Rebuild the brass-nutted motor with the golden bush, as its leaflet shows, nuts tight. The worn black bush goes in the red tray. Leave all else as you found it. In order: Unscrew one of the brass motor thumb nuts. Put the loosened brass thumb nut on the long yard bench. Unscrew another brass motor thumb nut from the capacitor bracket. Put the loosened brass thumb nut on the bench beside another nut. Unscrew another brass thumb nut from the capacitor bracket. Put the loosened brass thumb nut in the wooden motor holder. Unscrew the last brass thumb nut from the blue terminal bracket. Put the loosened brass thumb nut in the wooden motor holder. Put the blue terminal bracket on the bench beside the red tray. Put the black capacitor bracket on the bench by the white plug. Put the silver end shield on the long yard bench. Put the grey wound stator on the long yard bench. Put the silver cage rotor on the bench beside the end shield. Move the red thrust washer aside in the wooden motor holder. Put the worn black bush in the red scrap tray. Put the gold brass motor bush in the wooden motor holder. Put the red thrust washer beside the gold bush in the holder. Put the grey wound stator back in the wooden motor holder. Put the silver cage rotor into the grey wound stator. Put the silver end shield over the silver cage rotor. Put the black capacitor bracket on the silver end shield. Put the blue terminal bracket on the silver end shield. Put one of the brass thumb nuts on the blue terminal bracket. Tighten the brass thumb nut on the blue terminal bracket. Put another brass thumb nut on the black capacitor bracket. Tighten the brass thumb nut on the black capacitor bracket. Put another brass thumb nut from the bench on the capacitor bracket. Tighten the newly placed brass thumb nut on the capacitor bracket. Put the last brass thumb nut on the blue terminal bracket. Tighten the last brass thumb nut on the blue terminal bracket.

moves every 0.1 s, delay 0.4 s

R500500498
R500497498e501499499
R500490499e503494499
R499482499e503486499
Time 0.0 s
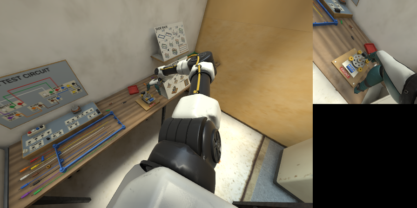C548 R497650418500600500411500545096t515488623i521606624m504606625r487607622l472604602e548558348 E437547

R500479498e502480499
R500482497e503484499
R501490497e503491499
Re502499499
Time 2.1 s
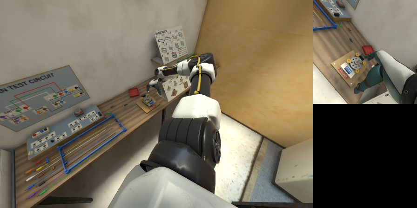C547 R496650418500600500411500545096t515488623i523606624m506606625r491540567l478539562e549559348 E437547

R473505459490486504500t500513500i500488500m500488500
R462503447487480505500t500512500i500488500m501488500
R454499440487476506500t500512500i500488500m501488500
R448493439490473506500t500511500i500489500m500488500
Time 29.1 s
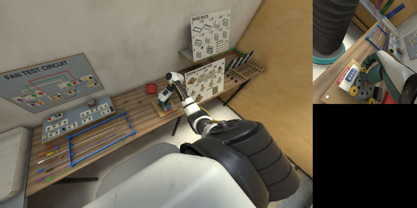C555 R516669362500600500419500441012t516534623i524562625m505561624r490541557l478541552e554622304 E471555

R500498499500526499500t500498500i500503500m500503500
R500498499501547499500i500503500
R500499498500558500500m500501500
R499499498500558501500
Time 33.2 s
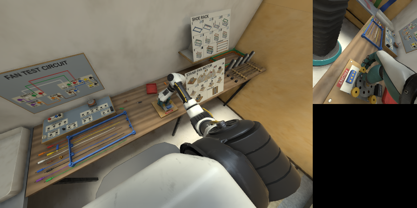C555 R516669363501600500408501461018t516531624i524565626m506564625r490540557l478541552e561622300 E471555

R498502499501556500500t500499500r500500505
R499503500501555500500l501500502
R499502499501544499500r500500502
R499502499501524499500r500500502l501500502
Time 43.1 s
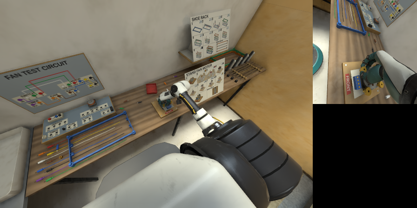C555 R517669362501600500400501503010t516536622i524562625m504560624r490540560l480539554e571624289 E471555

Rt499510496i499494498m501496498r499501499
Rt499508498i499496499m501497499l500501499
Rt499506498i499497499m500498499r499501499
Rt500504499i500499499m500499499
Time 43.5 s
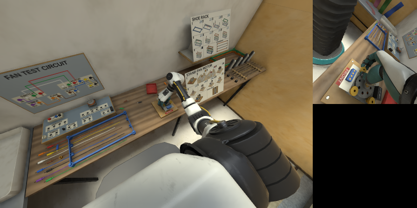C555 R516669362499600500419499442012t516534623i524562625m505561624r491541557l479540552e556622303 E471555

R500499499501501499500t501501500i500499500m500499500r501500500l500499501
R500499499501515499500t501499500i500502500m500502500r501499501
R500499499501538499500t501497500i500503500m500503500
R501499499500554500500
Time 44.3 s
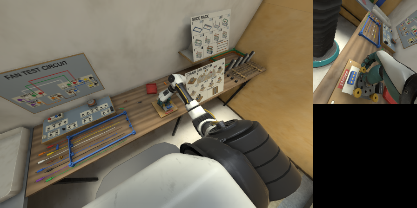C555 R517669362501600500405501470019t515531624i524565625m506564625r491541557l478540552e561623300 E471555

R498502500501555500500
R499503500501555500500t500499500r500500502l501500502
R499503499501544500500t500498500m500501500l501499504
R499501499501524499500t500498501i500501501r499500505l500499503
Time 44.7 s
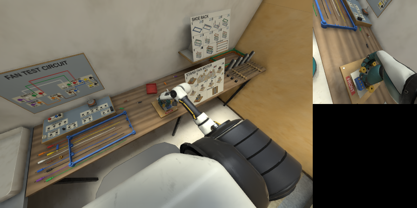C555 R516668362500600499411501546020t515530624i524565625m506565625r491540557l478540552e573626284 E471555

hold
Rl500500502
Rr500500502
Rr500500502
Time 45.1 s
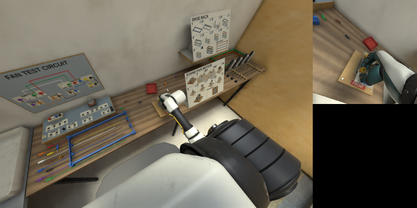C555 R516669362499600500457500591022t515529624i524565625m506565625r491540559l479539555e562634270 E471555

Rr500500502l501500502
R498501500r500500502
Rr500500502l500500502
R498501500
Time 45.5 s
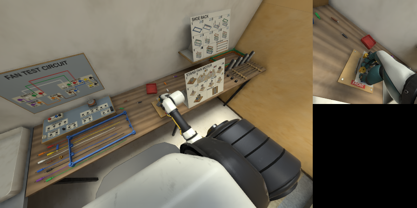C555 R516669362500600500460500592024t515528625i524566626m506566625r490540564l478539557e559635268 E471555

Rl500500501
hold
hold
Rt500505500i500495500m500496501
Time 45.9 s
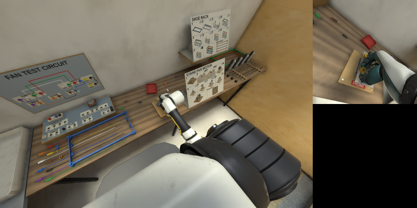C555 R516669362500600500460500592024t515528625i524566626m506566625r490540566l479539559e558635268 E471555

R499501499500496500500
R499501499500478500500t500501499i500498499m501500500
R500501500500459500500t500509497i499495498m500497498r500500499l500500499
R501501500500448500500t501515495i498492497m500494497r500500497l501500497
R500500501500445501500t502522493i498489497m499490496r500500497
R499500501499444501500t503531486i497483494m499485493r500500497l501501497
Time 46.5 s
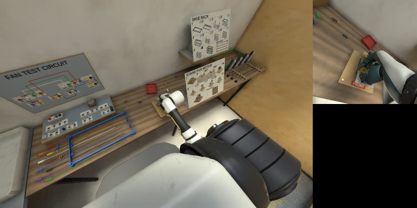C555 R516669362500600500458500591018t515531625i524563626m506563626r490540566l479539560e559635269 E471555

R499499501499443501500t503532485m500485493r500500497l501501497
R499499501500441501500t502528488i498485495m500487495r500500497
R499499501500438501500t501524491i498488496m500490496r500500497l500500498
R498499500499441501500t500519493i498490497m500492497r500501497l500500498
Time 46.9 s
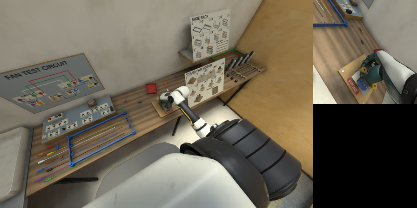C555 R516669362501600500413501549013t516534623i523561625m506562625r490540564l479539557e572628281 E471555

R498499500499461501500t499512496i498492498m501494498l500500498
Rt499509497i499494498m501496498r500501497l500501498
Rt498506498i499496498m500498499
Rt498504499i499497499m500498499r500501499
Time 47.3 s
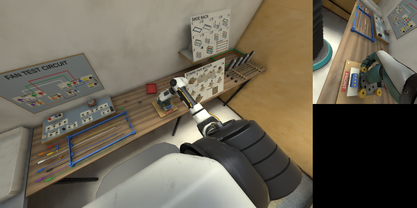C555 R516669362501600501404501472011t516535624i524561625m505562625r490540560l479540554e564623297 E471555

R498500499t498502499i499498499m500499499l500501501
Rr500501502l500500502
hold
Rt499507498i500497499m500498499
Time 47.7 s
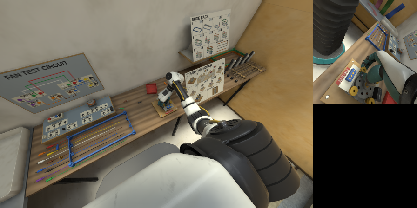C555 R516669362499600500419500441013t516533624i524561625m506563625r490541557l479541552e555622304 E471555

Rt500513496i499494498m500495498
Rt500521493i499490497m500492497r499500499l501500499
Rt501522492i498489497m500491497
Ri498490497r500501498l500501498
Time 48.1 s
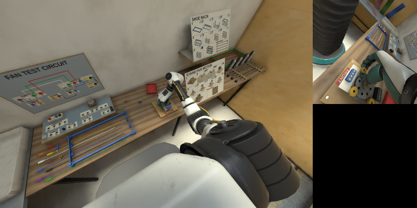C555 R516669362500600500419500441015t515532624i523561625m506563625r490542558l478541553e554622304 E471555

Rt500518494i498492497m500493498
R498499499t500509498i499496499m500497499l500500499
R498499499500501500500t500500499i501500500m500501500r500499501l500499501
R499498500500516500500t500498500i500503500m500503500
R499498500500540499500t500497500i500504500m500504500
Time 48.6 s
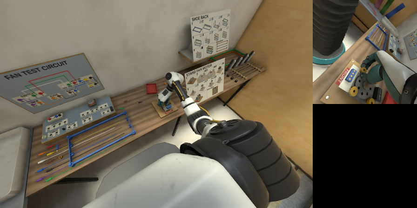C555 R516669362500600500419500441012t515533624i524560625m506562625r490543557l478541552e554622304 E471555

R500499498500556499500t500499500m500502500
R500500497501558500500
R500501497501557501500
R499501498501557500500i500501500r500500501l501500501
R498502499501556500500t500499500m500501500r500500503l501499503
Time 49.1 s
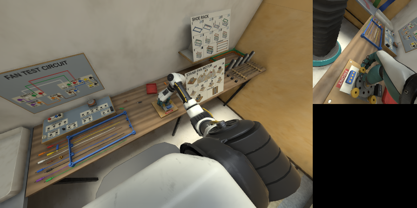C555 R516668363501600500404501472020t515530624i524564625m506565625r490542558l478541553e566623296 E471555

R498503499501555500500t500498500i500502500r500500504l501498503
R499503499501555500500i500501500l501498503
R500503499500542499500l500500502
R500502499500522499500r500500502l500500503
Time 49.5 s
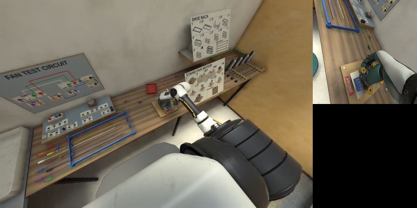C555 R516668362500600499408501539020t515530624i524564625m506565625r490542558l478541553e573626283 E471555

hold
Rr500500502
Rl500500501
Rr500499501
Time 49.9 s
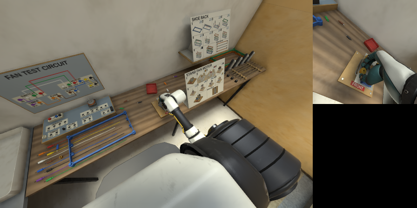C555 R516668362499600500455500589023t515528624i524566625m506566625r490542562l479539557e560634270 E471555

Rr500499501
hold
R500502500r500499501
hold
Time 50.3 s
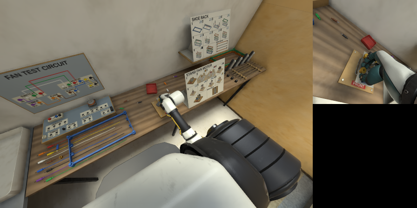C555 R516669362499600500460500592023t515528624i524566625m506566625r490542564l479539559e558635268 E471555

hold
hold
Rt500504500i500496500m500496500
R499500499500496500500t501512497i499494498m500495498r500500499
R499501500500478500500t500503500i500496500m500496500r500500501
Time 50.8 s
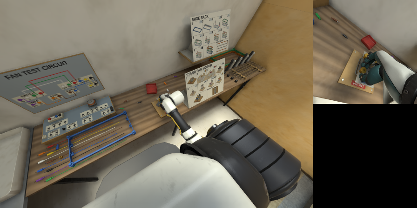C555 R516669362500600500460500592023t515528624i524566625m506566625r490540566l478539559e558635268 E471555

R500501500500459500500t501512496i499494498m500495498r500500499
R500500500500448500500t503527489i498486496m499487495r500500497l501501498
R500500500500445500500t505539479i496479491m499481490
R499500501500444501500t503534482i497482492m499483491r500500497l501501497
R499500501500443501500t502532485i497482493m500484493r500500497
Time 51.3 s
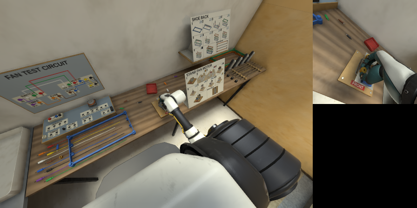C555 R516669362500600500444500583015t516532624i524562625m506562625r490540566l478539559e562634270 E471555

R499500501499441501500t501527488i498485495m500487495l500500498
R499500501499438501500t500523491i497488496m501490496r500500497l500500498
R498500500499441501500t499516494i498491497m500492497l500500498
R498499499499462501500t498511497i498493498m500495498r500501497l500501498
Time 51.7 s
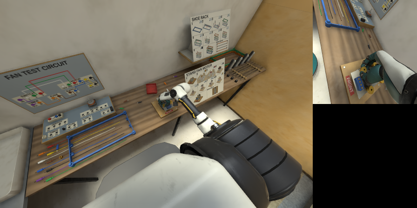C555 R516669362501600500403501522010t517535623i524561625m505560624r490540562l479540557e572626285 E471555

R498500499499484500500t497507498i499495499m500497499l500501498
R499500499t497505498i499497499m501498499l500501498
R499500499t498503499i499498499m501499499r499501499
Rt498502499
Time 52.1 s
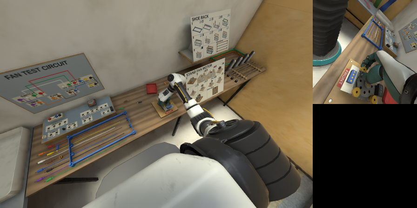C555 R516669363499600500415500447012t517534623i524561625m506561625r491540559l479540554e559622301 E471555

Rt499501500i500499500m500499500r500501500
R499499499500501500500t500501500i500500501m499500500r501499500l500500501
R499499499501517499500t501499500i500502500m499502500
R500499499501540499500t501497500i500504500m500504500
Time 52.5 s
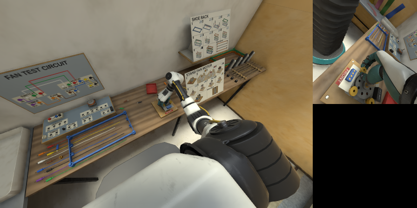C555 R516669362500600500419499441014t515532624i524562625m506562625r490541557l478541552e554622304 E471555

R500499499500555500500m500503500
R500499498500559501500t500498500
R499500498500558501500i500501500r499500503l501499502
R498501498501557500500t499499500r499499504l501498503
R498502498501556500500m501501500l500499502
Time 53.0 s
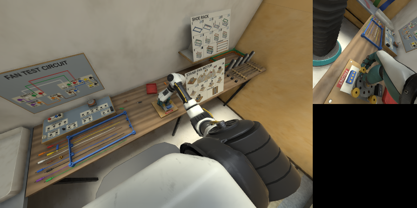C555 R516669362501600500404501472020t516530624i524565626m506565625r491541557l478541553e566623296 E471555

R498503499501555500500r500501504l500500502
R499503499501555500500r500501504l500500502
R499503499501542499500
R499502499501521499500r500500502l500500502
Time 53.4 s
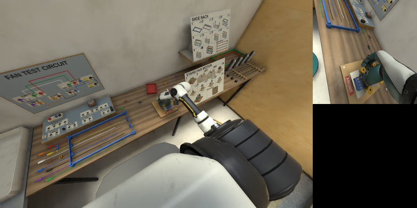C555 R516668362500600499408501540022t515529624i524566626m506565625r490540560l479540554e573626284 E471555

Rr500500502l500500502
R500501500500501499500
hold
hold
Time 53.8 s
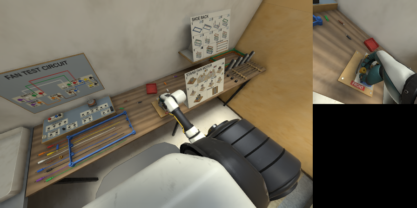C555 R516669362499600500455500589023t515528624i524566626m507566625r490540564l478540557e561634269 E471555

Rt500504501i500495500m500496501
R499501500500495500500
R500501500500478500500t500501500i500498500m500498500
R500501500500460500500t501509497i499494498m500495498r500500499
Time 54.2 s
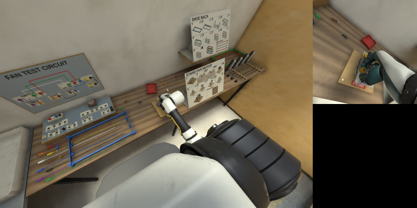C555 R516669362500600500460500592023t515528624i524566626m507566625r490540566l478540559e558635268 E471555

R501501500500449500500t501515495i498492498m499493497r500500497l501500497
R500501500500445500500t501513496r500500497
R499500500499443500500t501516495i498491497m500492497r500500497
R500500501499442501500t500515495m500493497r500500497l501500498
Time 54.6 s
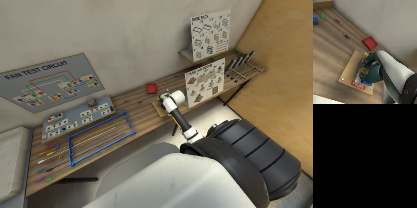C555 R516669362500600500450500587017t515530625i524562626m506563626r490540566l478540559e562634270 E471555

R500500501499441501500t500513496i499493498m500495498r500500497l500501498
R500500501500438501500t500511497i499494498m500496498l500500498
R499500500500441501500t499509497i499495498r500500497l500500498
R498499500499462501500t499507498l500501498
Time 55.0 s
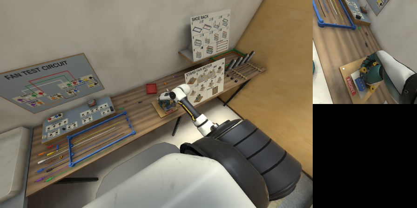C555 R516669362501600500405501532013t516533624i523561626m506562625r490540563l479540556e572626285 E471555

R498499499499484500500t499506498i499495499m500497499r500501498l500501498
R499500499t499508498i499494499m500496499l500501498
Rt499511497i499493498r500501499
Rt499506499i500496499m500497499
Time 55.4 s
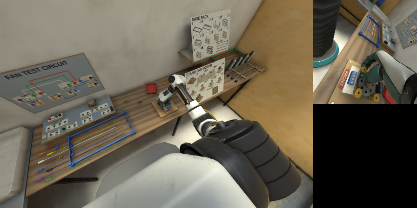C555 R516669363500600501412500453013t516534624i524562625m506562625r490540559l479540554e559622301 E471555

Rt500503499i500498499m500499499
R499499500500501500500t501500500i500501500m500501500l500500501
R500499499500517500500t500498500i499503500m500503500r500500501
R500499499500540499500t500497500i499504500m500504500
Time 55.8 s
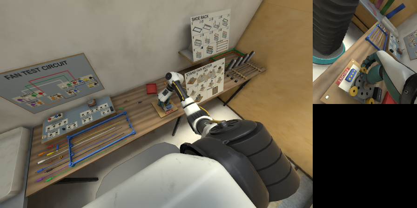C555 R516669362500600500419500441014t515533624i524561626m506562625r491541557l478541551e554622304 E471555

R500499498500555499500m500502500
R499499498500559500500m500501500
R499500498501557501500t500499500i500501500r500500502l500500501
R499501498501556500500t500499500r500499504l500500503
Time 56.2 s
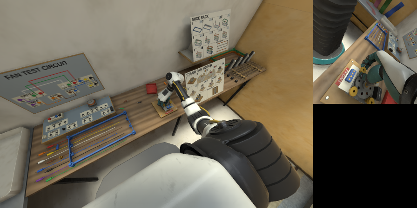C555 R516669362500600500415500448017t516531624i524563626m506563625r491541557l478541552e557622303 E471555

R498502498501556500500t500498500r500499504l501498505
R498503499501556500500r500499504
R499503499501555500500m500501500r499500503
R499503499501542499500l500500502
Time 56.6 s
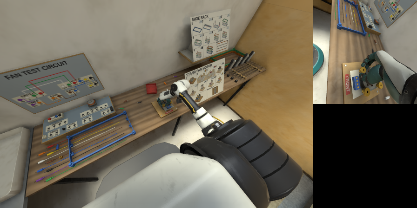C555 R516668362501600499405501530022t515529624i523566625m506566625r491541559l478541553e573626284 E471555

R499502499501521499500r500500502l500500502
hold
R500502500500501499500
hold
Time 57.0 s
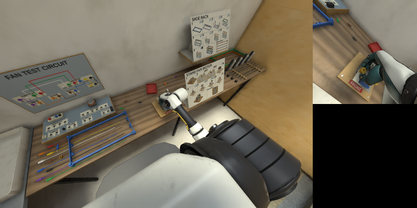C555 R516669362499600499444500583024t515527624i523566626m506566625r490540563l479539557e564633272 E471555

Rt500505500i500495500m500495500r500500501
R499501499500499499500
R500501500500494499500t500501500i500499500m501500500
R500501500500476500500t501512497i499494498m500496498r500501499l500500499
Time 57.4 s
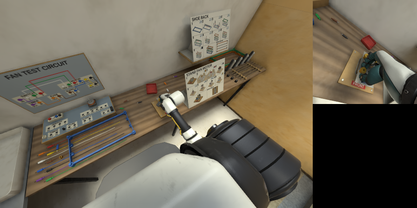C555 R516669362499600500460500592024t515527624i523566626m506567625r490540565l479539559e559635268 E471555

R500501500500459500500t502520493i499490496m500491496r500500497l500500497
R500500500500448500500t503527489i498486495m499487495l501500497
R500500501500444501500t502525489r500500497
R499500501499443501500t501524490i498487495r500500497l501501498
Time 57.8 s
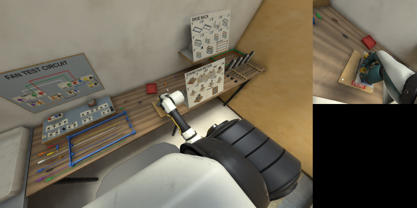C555 R516669362500600500458500591017t515531624i524563626m506563625r490540566l479539559e559635269 E471555

R499499501499443501500t500522491i498487496l500500498
R499499501500441501500t500519492i498488496m500491496r500500497l500500498
R499500501500438501500t499517494i498491497m500492497l500500498
R499499500499443501500t499513496i499492498m500494498r500500497l500501498
